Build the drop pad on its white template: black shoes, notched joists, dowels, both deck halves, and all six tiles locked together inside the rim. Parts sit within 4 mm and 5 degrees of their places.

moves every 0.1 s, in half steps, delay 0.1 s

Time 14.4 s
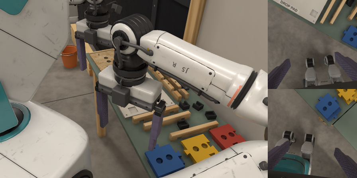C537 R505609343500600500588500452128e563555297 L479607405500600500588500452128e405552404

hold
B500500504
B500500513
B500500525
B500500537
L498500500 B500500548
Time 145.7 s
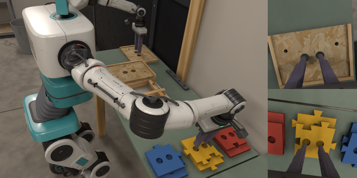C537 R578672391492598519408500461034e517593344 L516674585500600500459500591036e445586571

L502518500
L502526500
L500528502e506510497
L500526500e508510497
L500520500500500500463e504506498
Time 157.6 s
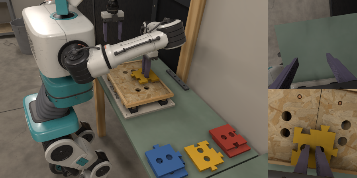C537 R525664493500600500459500591017e537574422 L476649569500600500591500541080e402580582

R498508500500500500516
hold
hold
hold
hold
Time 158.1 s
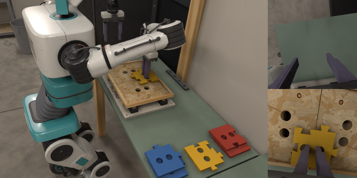C537 R525665493500600500459500591030e537575422 L476649569500600500591500541080e402580582

hold
hold
R500494500
R500486500
R502472500
R502464498
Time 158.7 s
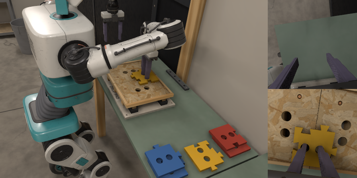C537 R525662493500600500459500591033e537573422 L476649569500600500591500541080e402580582

R507468489
R514482475
R528492449500500498500
R540498426502500496500e509490423
R548500407502500496500e505490401
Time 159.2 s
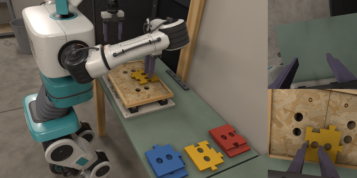C537 R531657482502600501459500591033e538570409 L476649569500600500591500541080e402580582

R555500397501502494500
R557500393501502494500
R557500391501500494500
R559504390501500494500
R559510392502500496500
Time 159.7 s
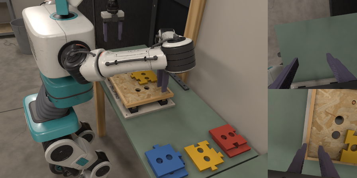C537 R547658452507600504459499591033e535574377 L476649569500600500591500541080e402580582

R557518393500500496500e465534401
R557524393499502494500e459546405
R557526395501502494500e454556410
R559528392501500494500
R559528390501500494500
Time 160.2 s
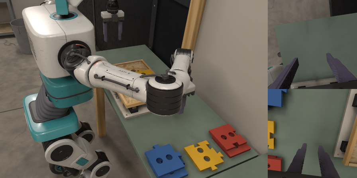C537 R562664422512599506460499591033e523587350 L476649569500600500591500541080e402580582

R557528393501502494500
R557528393501502494500
R557528395499500494500
R552526405499500494500
R545526420501500494500
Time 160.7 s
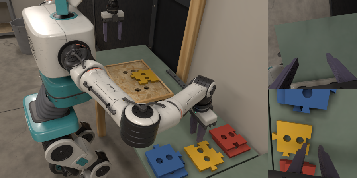C537 R577672393517598508460499592033e510597338 L476649569500600500591500541080e402580582

R531520443
R519512464
R509504485
R502500498500502498500
R500500500
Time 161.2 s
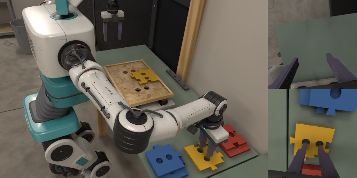C537 R582675384519598509461499592033e508598337 L476649569500600500591500541080e402580582

hold
R500502500
R498510500
R496518498
R496518498
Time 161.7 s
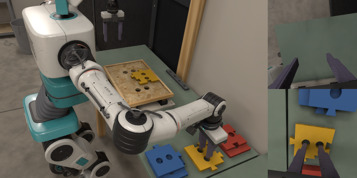C537 R582677384519598508461500592033e507598337 L476649569500600500591500541080e402580582

R498512498
R496506498
R494504497498500500500
R496506498496500504500
R498508500497500508500
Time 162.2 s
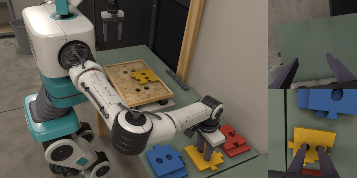C537 R581679383518598507461500592033e508598337 L475649569500600500591500541080e402580582

R498510500493500515500
R500508498492500521500
R500508498492500521500
R500504500491500517483
hold
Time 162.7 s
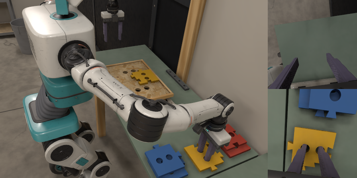C537 R581681383501600500461500592033e518594345 L476649569500600500591500541080e402580582

hold
R500500500500500500500
R500498500500500500497
R500488500
R500472502
